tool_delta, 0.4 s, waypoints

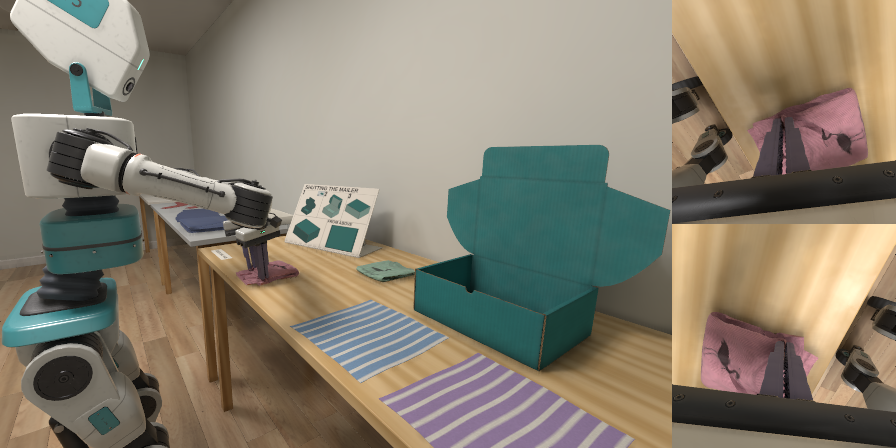R -234 375 1043, 3 99 15, -70 12 -70, 3. L -294 375 1138, 14 99 -3, 92 -12 37, 5. Base. Camera 405, 0 20 98, 100 0 0

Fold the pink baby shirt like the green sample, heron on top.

R501485480500500500497 L502514479500500501495 B500500500
